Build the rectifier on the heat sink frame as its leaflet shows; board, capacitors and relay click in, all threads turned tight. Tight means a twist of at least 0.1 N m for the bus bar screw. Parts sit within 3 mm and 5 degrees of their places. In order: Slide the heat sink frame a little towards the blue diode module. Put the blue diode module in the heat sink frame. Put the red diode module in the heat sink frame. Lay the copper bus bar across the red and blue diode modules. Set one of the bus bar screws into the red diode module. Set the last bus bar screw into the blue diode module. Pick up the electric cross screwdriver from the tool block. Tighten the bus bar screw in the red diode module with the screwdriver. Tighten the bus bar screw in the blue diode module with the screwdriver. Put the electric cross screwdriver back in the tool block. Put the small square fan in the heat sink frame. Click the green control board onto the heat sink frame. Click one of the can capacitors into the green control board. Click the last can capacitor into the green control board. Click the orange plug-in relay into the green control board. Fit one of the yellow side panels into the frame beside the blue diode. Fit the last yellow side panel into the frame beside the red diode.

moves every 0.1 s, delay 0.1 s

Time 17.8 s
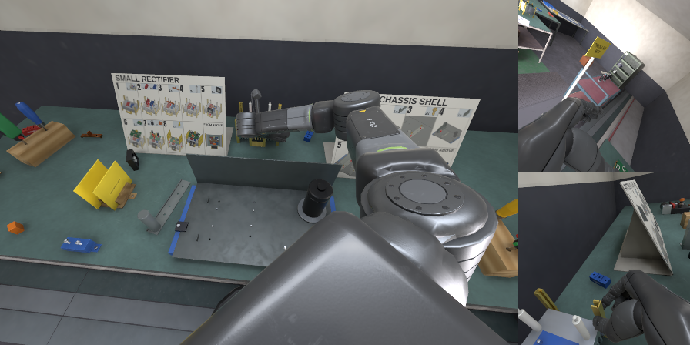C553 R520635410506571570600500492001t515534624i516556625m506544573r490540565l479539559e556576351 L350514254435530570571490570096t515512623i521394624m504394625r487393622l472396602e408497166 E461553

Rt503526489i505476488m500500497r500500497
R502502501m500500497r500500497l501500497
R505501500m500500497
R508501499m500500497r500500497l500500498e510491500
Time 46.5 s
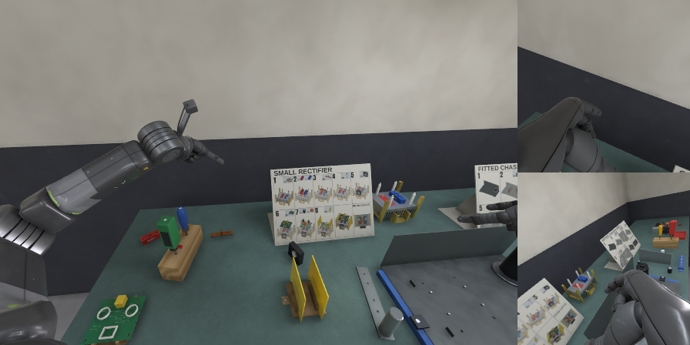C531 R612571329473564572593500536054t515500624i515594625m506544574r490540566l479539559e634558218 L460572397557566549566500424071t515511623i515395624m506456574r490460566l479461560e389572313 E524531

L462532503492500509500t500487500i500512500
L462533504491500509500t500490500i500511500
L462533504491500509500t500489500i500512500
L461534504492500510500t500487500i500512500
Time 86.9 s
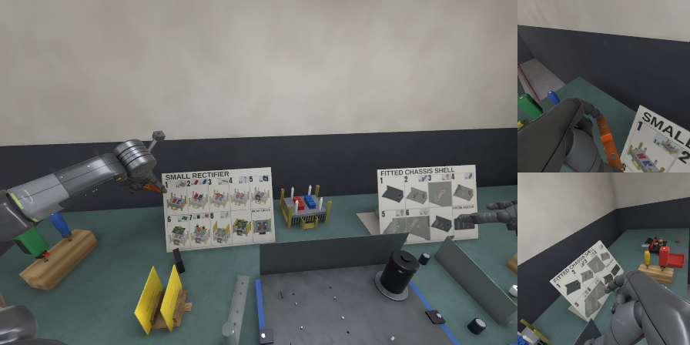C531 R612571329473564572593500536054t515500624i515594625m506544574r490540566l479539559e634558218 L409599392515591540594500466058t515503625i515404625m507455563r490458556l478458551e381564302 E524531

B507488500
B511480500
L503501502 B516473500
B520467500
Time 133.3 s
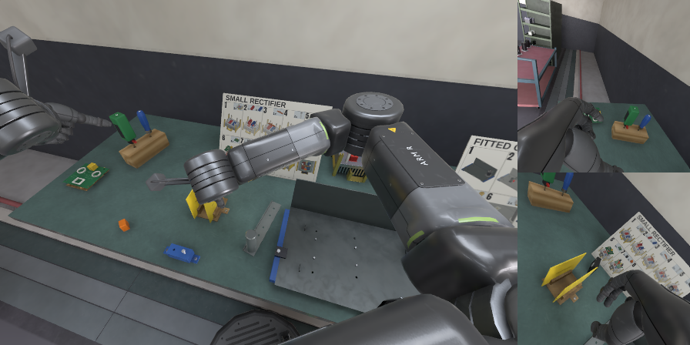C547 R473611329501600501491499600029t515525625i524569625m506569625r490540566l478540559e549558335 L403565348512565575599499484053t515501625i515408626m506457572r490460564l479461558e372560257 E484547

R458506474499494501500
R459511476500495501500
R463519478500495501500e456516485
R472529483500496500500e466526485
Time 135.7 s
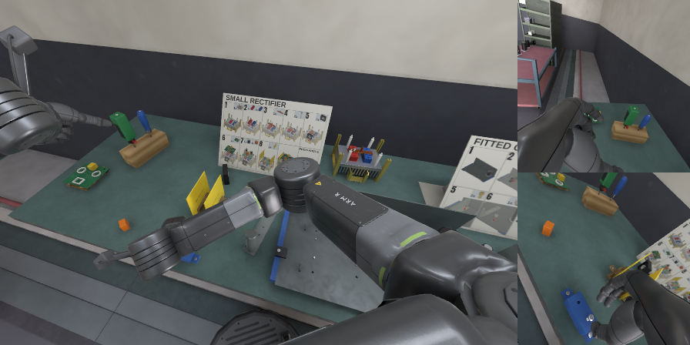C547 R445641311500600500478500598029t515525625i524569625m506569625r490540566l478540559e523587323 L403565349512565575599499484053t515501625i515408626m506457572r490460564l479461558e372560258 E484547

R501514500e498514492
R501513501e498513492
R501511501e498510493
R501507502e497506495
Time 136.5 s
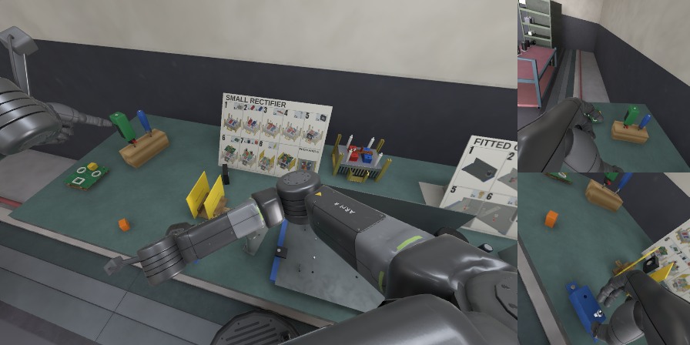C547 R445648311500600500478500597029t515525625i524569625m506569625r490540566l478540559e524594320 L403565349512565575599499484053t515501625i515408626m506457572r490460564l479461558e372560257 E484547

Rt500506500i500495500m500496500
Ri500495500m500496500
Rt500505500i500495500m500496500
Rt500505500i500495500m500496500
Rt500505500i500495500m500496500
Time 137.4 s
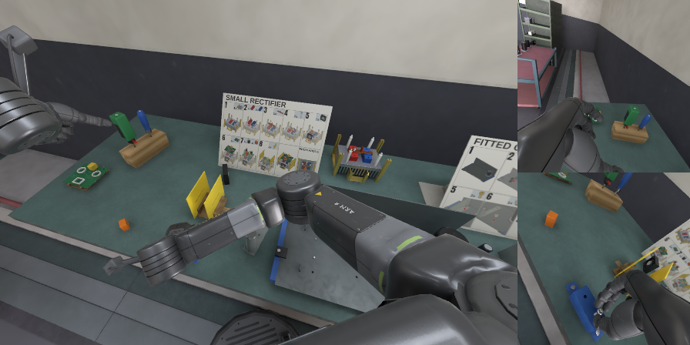C547 R445648311500600500478500597007t515536625i524557626m506560625r490540566l478540559e524594320 L403565349513565575599499484053t515501625i515408626m506457572r490460564l479461558e372560258 E484547

Ri499499499m500495500
Rm500495500
Rt501503500i500499500m500501500
Ri500497500r500500499
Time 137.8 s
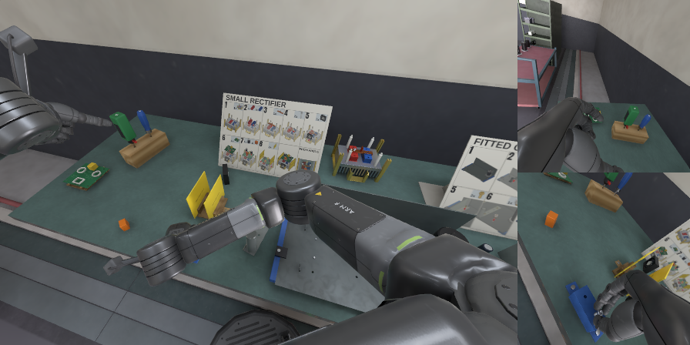C547 R445648311500600500478500597005t514535624i524554625m506555625r490540566l478540559e524594320 L403565349512565575599499484053t515501625i515408626m506457572r490460564l479461558e372560258 E484547

R501499501l501500499
R500486501
R500471501t500502499i499499499m500499500
R501462501
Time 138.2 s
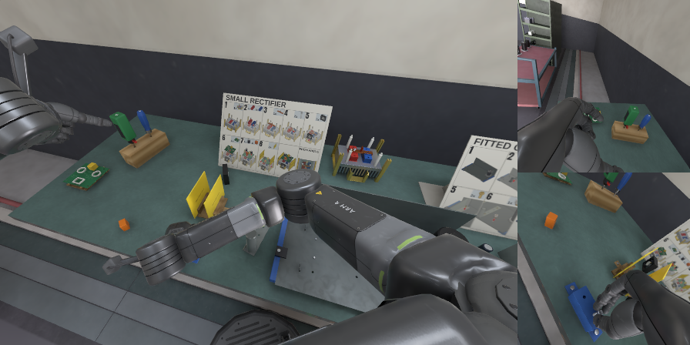C547 R445645311499600500478500597004t515536625i524553626m506557625r490540565l479540559e524593321 L403565349513565575599499484053t515501625i515408626m506457572r490460564l479461558e372560258 E484547

R501458502r500500499
R500457502e487460510
R500456501e486450511
R501456502e488450508
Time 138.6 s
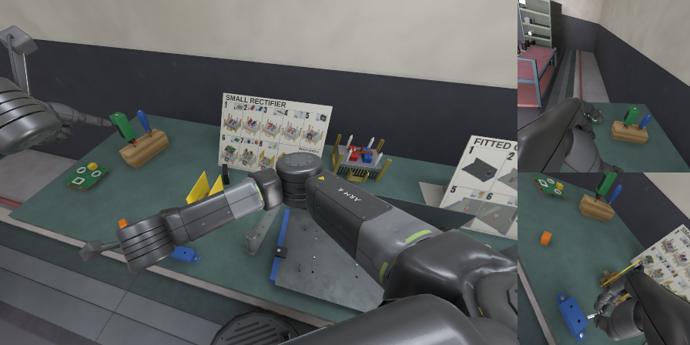C547 R445627311499600500478500598004t515536625i524554625m506556626r490540564l479540558e522581325 L403565349512565575599499484053t515501625i515408626m506457572r490460564l479461558e372560257 E484547

R502457502e491451505
R507458506499501499500e498446505
R515460510499503499500e504441503
R527468517500506500500e517444504
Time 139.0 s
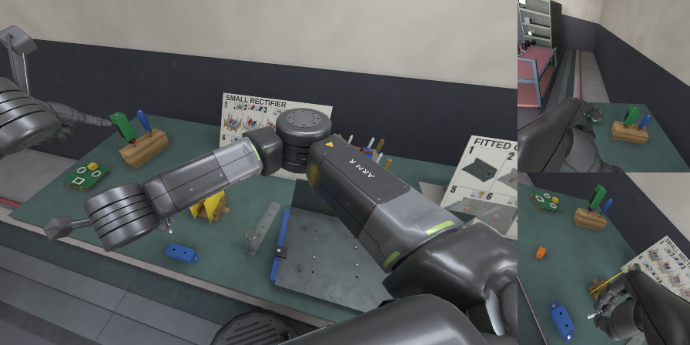C547 R446607311500600500478500598004t515536625i524554625m506556626r490540564l479540558e521559329 L403565349512565575599499484053t515501625i515408626m506457572r490460564l479461558e372559258 E484547

R537478523500507500500e528456505
R544491527499509500500e535479507
R546498528499510500500e537492507
R547502528500510499500e537488504
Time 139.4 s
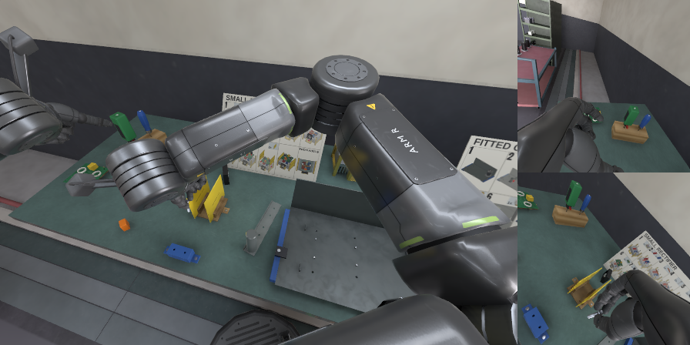C547 R461597320500600500489500599004t515536625i524554625m506556626r490540564l479540558e535542333 L403565349513565575599499484053t515501625i515408626m506457572r490460564l479461558e372560258 E484547

R546502528500509499500e539484501
R546502528500510500500e542489500
R546503528500510500500
R548503529500510499500
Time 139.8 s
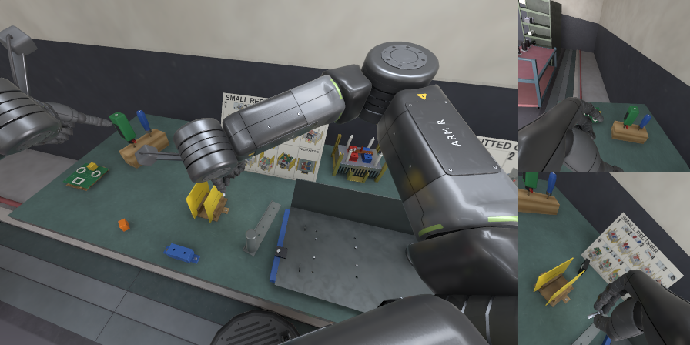C547 R481597331499600500504500600004t515536625i524554625m506556626r490540564l479540558e555538334 L403565348513565575599499484053t515501625i515408626m506457572r490460564l479461558e372559257 E484547

R547503528500510499500
R547502528500510500500
R547502528500510500500
R547503528500510500500
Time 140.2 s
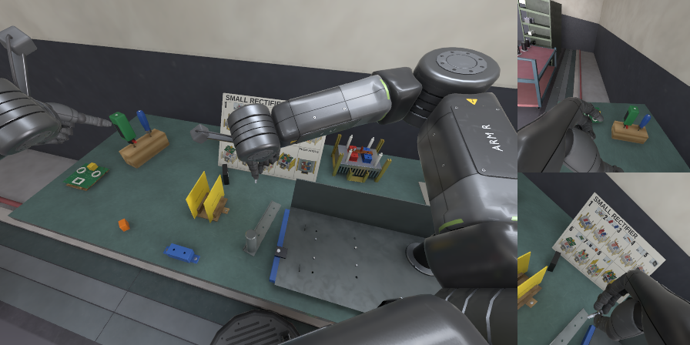C547 R501598343500600500519500598004t515536625i524554625m506556626r490540564l479540558e575540331 L403565348513565575599499484053t515501625i515408626m506457572r490460564l479461558e372560257 E484547

R546503529500509500500
R547503529500509499500
R548503528500510499500
R547503528500510500500
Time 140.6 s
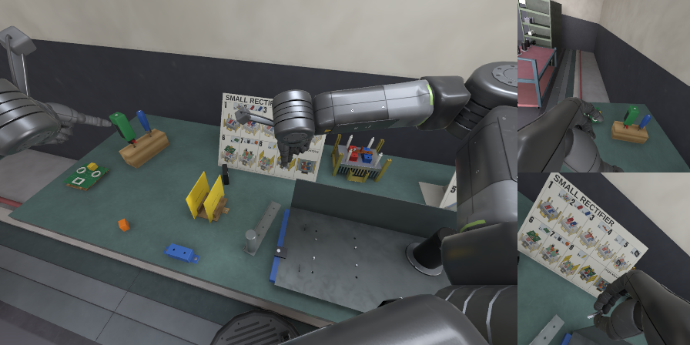C547 R522598355500600499532501595004t515536625i524554625m506556626r490540564l479540558e592542324 L403565348513565575599499484053t515501625i515408626m506457572r490460564l479461558e371560257 E484547

R547503528500510500500e526501482
R547503528500510500500
R546502529501510500500
R547503529500510499500
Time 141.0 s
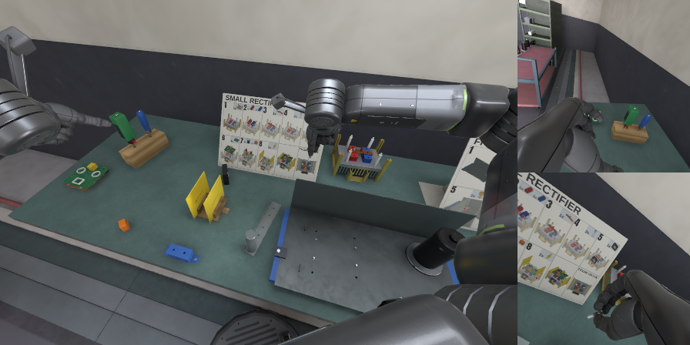C547 R542599366500600499546501589004t515536625i524554625m506556626r490540564l479540558e604544317 L403565348513565575599499484053t515501625i515408626m506457572r490460564l479461558e371560257 E484547

R547503528500510499500
R548503528500510500500
R548503528501510500500
R546503528501510500500
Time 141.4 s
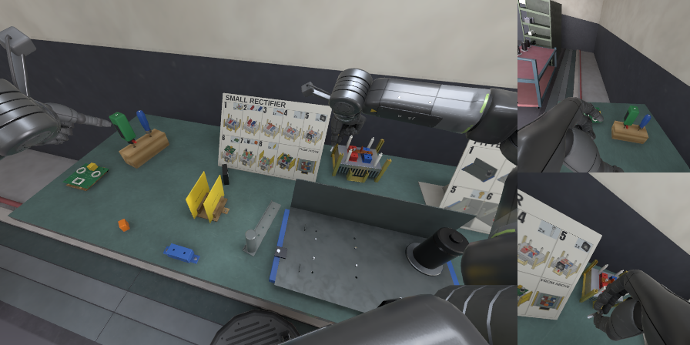C547 R562599378500600499559501581004t515536625i524554625m506556626r490540564l479540558e610547311 L403565348513565575599499484053t515501625i515408626m506457572r490460564l479461558e371560257 E484547

R547503529500510500500
R547503529500510500500
R547504529500510499500
R546505528501509499500
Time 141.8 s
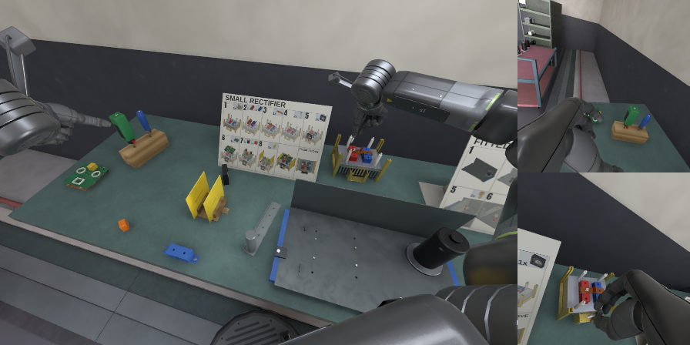C547 R583600390499600499571501571004t515536625i524554625m506556626r490540564l479540558e612548310 L403565348512565575599499484053t515501625i515408626m506457572r490460564l479461558e371560257 E484547

R545507528501509500500
R541516525500509500500
R535526522500508500500
R524537516501505499500
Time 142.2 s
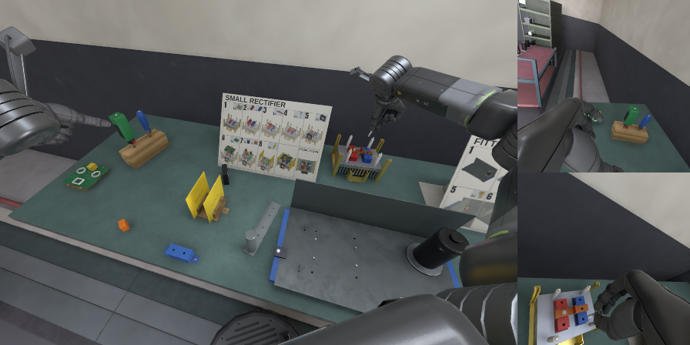C547 R602603401500600499580501560004t515536625i524554625m506556626r490540564l479540558e609550313 L403565348512565575599499484053t515501625i515408626m506457572r490460564l479461558e371560256 E484547

R514542510501503499500
R507538505
R502529503
R500519502
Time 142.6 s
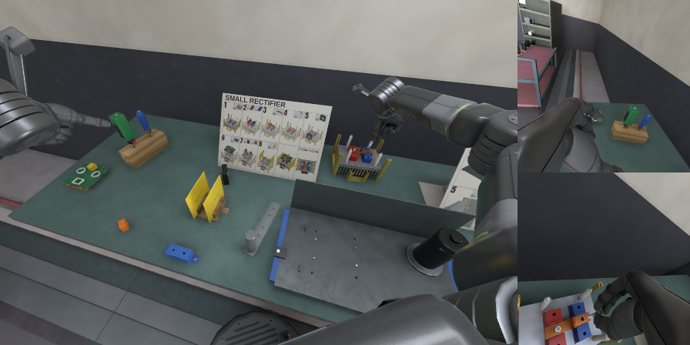C547 R609618405500600500583500556004t515536625i524554625m506556626r490540564l479540558e605556316 L403565348512565575599499484053t515501625i515408626m506457572r490460564l479461558e371560256 E484547

R500511502
R501505502
hold
hold
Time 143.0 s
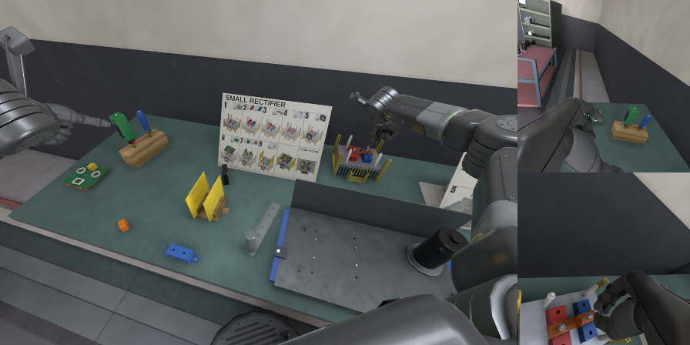C547 R609623405500600500583500556004t515536625i524554625m506556626r490540564l479540558e604558317 L403565348513565575599499484053t515501625i515408626m506457572r490460564l479461558e371560256 E484547

R502504502499500499500
R502505502
R501506503499500498500
R501506503498500498500
R501505502
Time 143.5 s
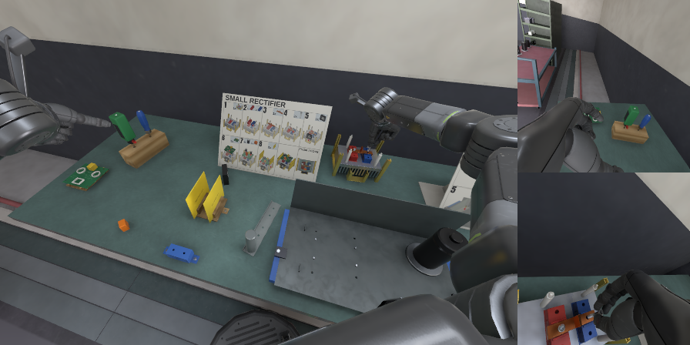C547 R610624405502600499583498556004t515536625i524554625m506556626r490540564l479540558e604558317 L403565348512565575599499484053t515501625i515408626m506457572r490460564l479461558e371560256 E484547

hold
hold
hold
hold
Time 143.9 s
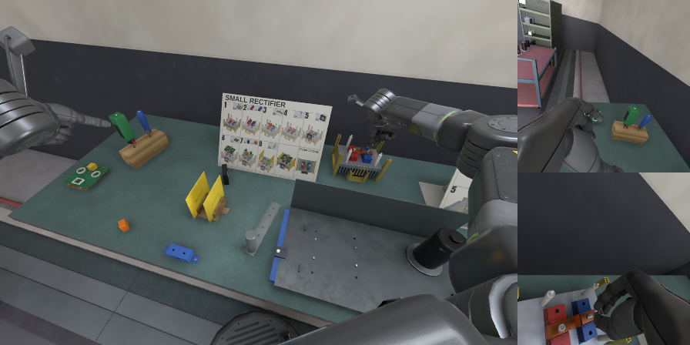C547 R610625405503600498583498556004t515536625i524554625m506556626r490540564l479540558e603559318 L403565348513565575599499484053t515501625i515408626m506457572r490460564l479461558e371560256 E484547

hold
hold
R502503503
hold
R501503503
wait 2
R500502502500500499500
hold
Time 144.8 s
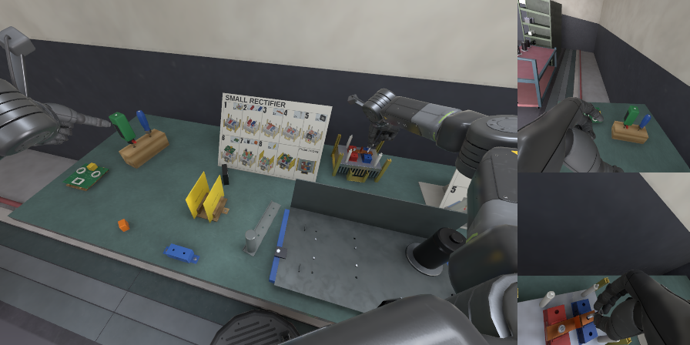C547 R610625405503600498583498556004t515536625i524554625m506556626r490540564l479540558e603559318 L403565348513565575599499484053t515501625i515408626m506457572r490460564l479461558e371560256 E484547

R500502503499500499500
hold
hold
hold
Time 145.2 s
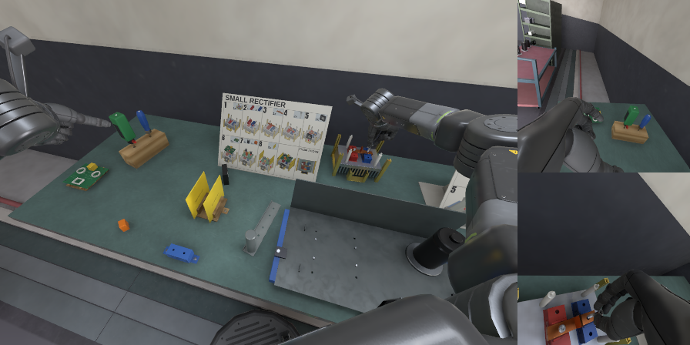C547 R610625405505600497583498556004t515536625i524554625m506556626r490540564l479540558e602559319 L403565348512565575599499484053t515501625i515408626m506457572r490460564l479461558e371560256 E484547

R501503502499500499500
hold
hold
R501502503
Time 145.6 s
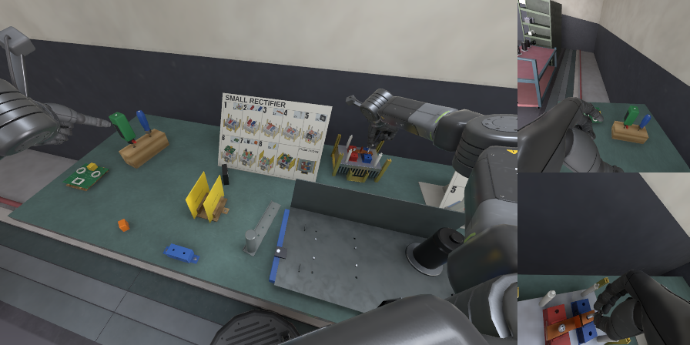C547 R610625405506600497583497556004t515536625i524554625m506556626r490540564l479540558e602559319 L403565348513565575599499484053t515501625i515408626m506457572r490460564l479461558e371560256 E484547

R500502503500500499500
hold
R501502502500500500500
hold
hold
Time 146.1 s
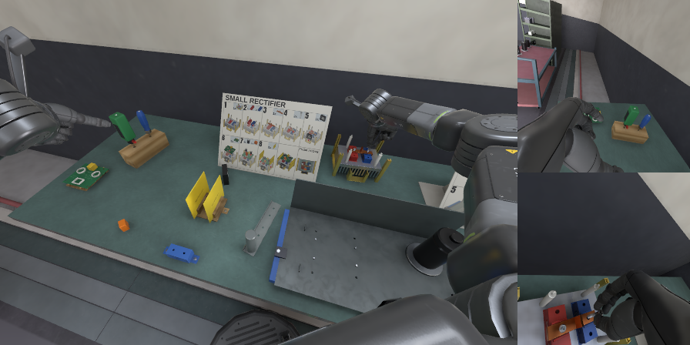C547 R610625405507600497583496556004t515536625i524554625m506556626r490540564l479540558e601559319 L403565348513565575599499484053t515501625i515408626m506457572r490460564l479461558e371560256 E484547

R500503503
R500503503500500499500
R500504502
R501505502
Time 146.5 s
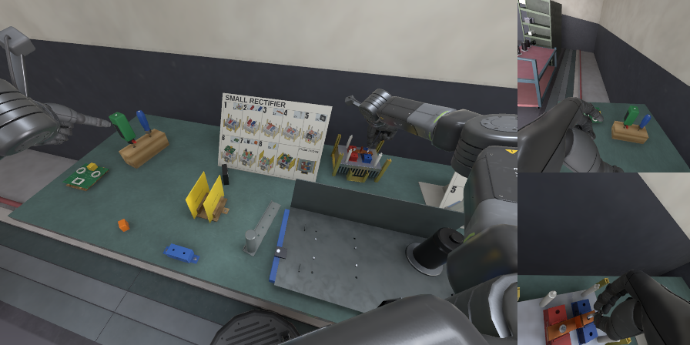C547 R609625405507600497583496556004t515536625i524554625m506556626r490540564l479540558e601559319 L403565348513565575599499484053t515501625i515408626m506457572r490460564l479461558e371560256 E484547

R502505502
R501505502
hold
hold
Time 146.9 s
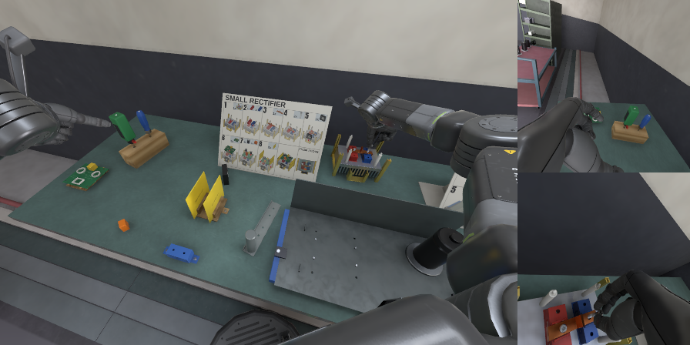C547 R609626405507600497583496556004t515536625i524554625m506556626r490540564l479540558e601560319 L403565348513565575599499484053t515501625i515408626m506457572r490460564l479461558e371560256 E484547

hold
R501501502
R501499502
R501499503499500500500
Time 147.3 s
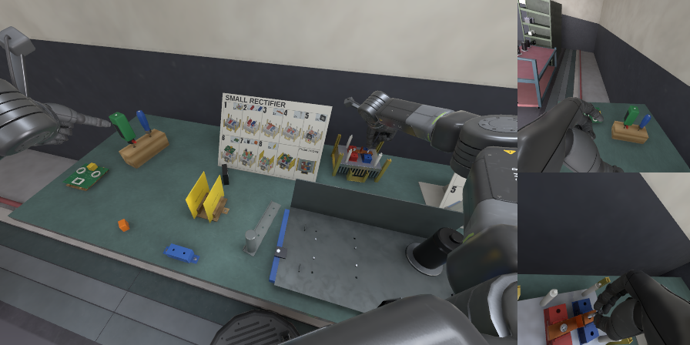C547 R609626405507600497583496556004t515536625i524554625m506556626r490540564l479540558e601559319 L403565348512565575599499484053t515501625i515408626m506457572r490460564l479461558e371560256 E484547

R501500503499500499500e503493498
hold
R501502502
hold
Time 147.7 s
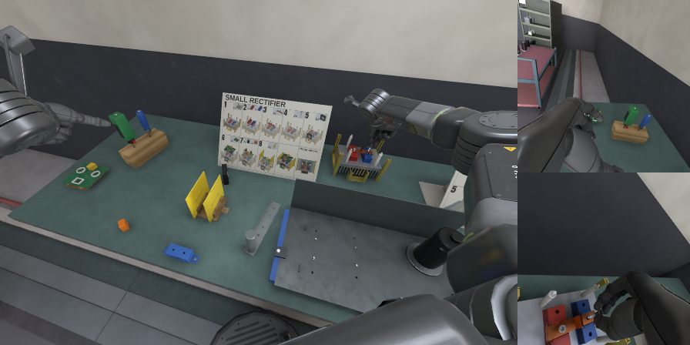C547 R609625405508600496583495556004t515536625i524554625m506556626r490540564l479540558e601558320 L403565348513565575599499484053t515501625i515408626m506457572r490460564l479461558e371559256 E484547

hold
R501503502
R501504502500500499500
R501504503
R500505503
R501505502
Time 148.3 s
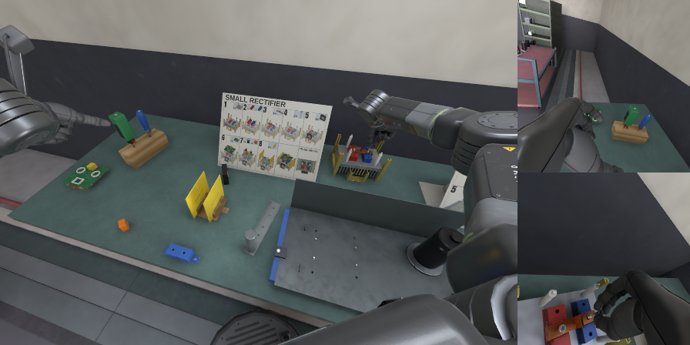C547 R609625405509600496583494556004t515536625i524554625m506556626r490540564l479540558e600558320 L403564348513565575599499484053t515501625i515408626m506457572r490460564l479461558e371559256 E484547

R501505502
hold
hold
hold
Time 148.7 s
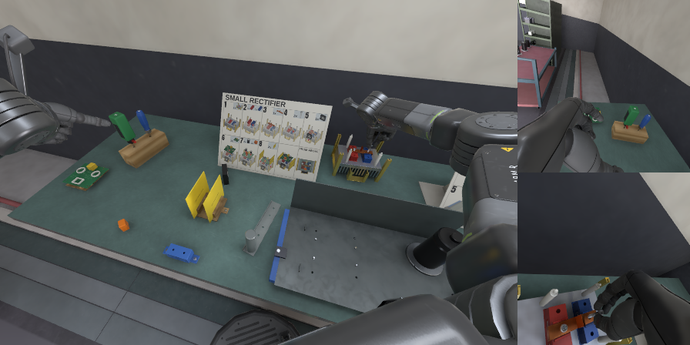C547 R609626405509600496583494556004t515536624i523554625m506556626r490540564l479540558e600559320 L403565348513565575599499484053t515501625i515408626m506457572r490460564l479461558e371559256 E484547

R501501502
R501499502
R501499503
R501500503499500499500
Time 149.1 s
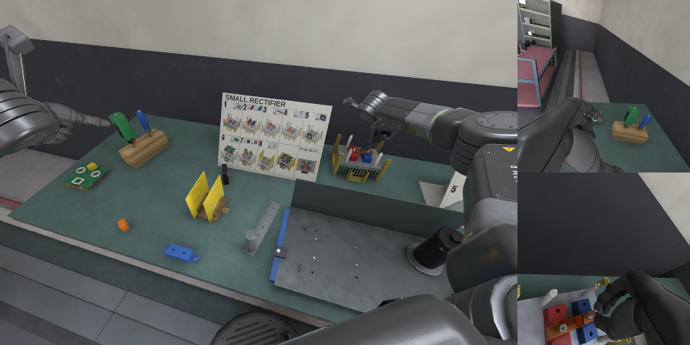C547 R609625405509600496583494556004t515536624i523554625m506556626r490540564l479540558e600558320 L403565348512565575599499484053t515501625i515408626m506457572r490460564l479461558e371559256 E484547

hold
hold
hold
hold
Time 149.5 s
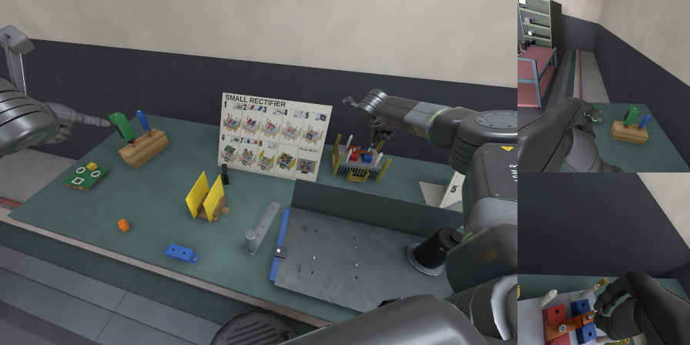C547 R609625405510599496583494556004t515536624i523554625m506556626r490540564l479540558e600558320 L403565348513565575599499484053t515501625i515408626m506457572r490460564l479461558e371559256 E484547

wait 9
R500503502
R500504502
R501504502
R501504503
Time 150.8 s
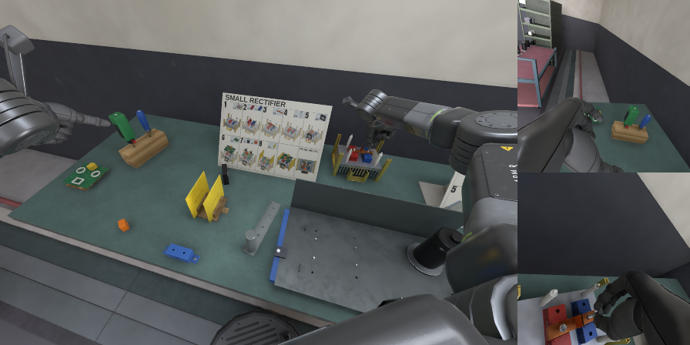C547 R609625405510599496583494556004t515536624i523554625m506556626r490540564l479540558e600558320 L403565348512565575599499484053t515501625i515408626m506457572r490460564l479461558e371559256 E484547

R501505503
R501505502
R501504502
hold
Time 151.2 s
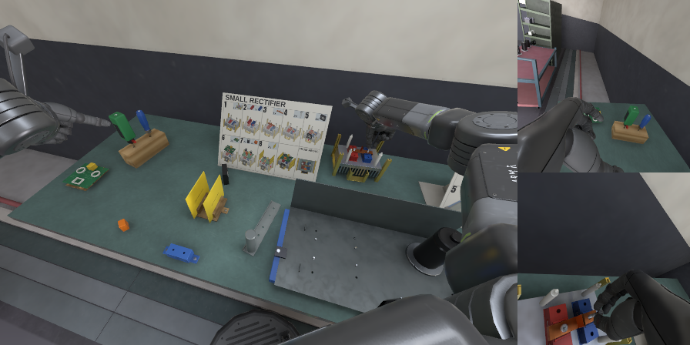C547 R609626405510599496583494556004t515536624i523554625m506556626r490540564l479540558e600559320 L403565348513565575599499484053t515501625i515408626m506457572r490460564l479461558e371559256 E484547

hold
R501505502501500499500
R500509502
R500513502
